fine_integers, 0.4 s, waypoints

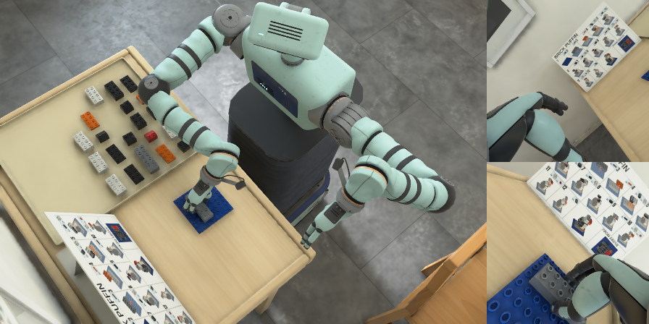R 495 79 878, 1 1 -100, 100 -8 1, 25, tips 12 19 104, 16 57 105, 3 58 105. L 397 395 1149, 0 0 -100, -100 0 0, 81, tips 13 10 103, 18 -89 104, 3 -90 105. Base. Camera 876 514 2324, -36 -28 -89, -72 69 7
49489,7868,87807,-23043,-21331,-199,2531,1220,1934,10437,1625,5700,10505,280,5750,10482,39688,39514,114853,22198,-22216,13,8060,1268,1033,10331,1784,-8902,10426,347,-8952,10525,0,0,0

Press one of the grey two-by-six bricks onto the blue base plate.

49468,7834,86530,-23034,-21305,-108,1059,1609,5346,9032,1648,3569,9730,394,4652,10080,39824,39520,114814,22194,-22210,-21,8060,1268,1033,10331,1784,-8902,10426,347,-8952,10525,3,7,2
